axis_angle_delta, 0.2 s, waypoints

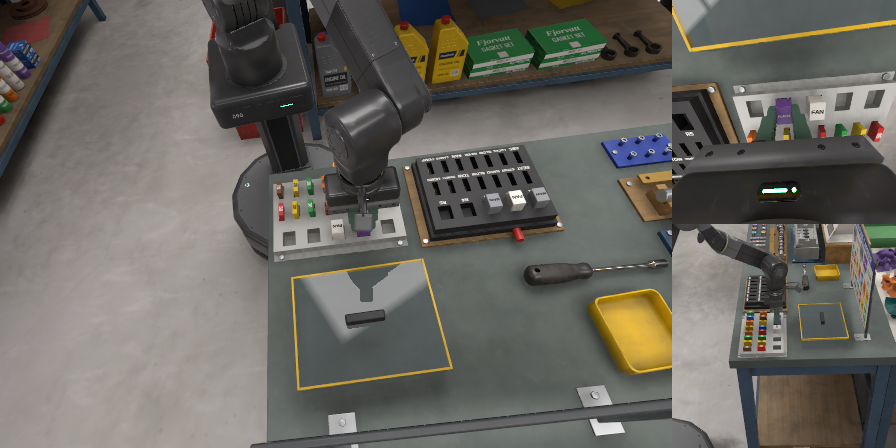R 605 150 42, 0 0 -100, -12 -99 0, 21. Base. Camera 926 81 588, -52 3 -86, 21 97 -9

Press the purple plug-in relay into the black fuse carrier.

position: 0.0 0.0 2.2; rotation: 0.43 0.53 0.73 0.2; gripper: 0.0
base: 0.1 0.1 0.0
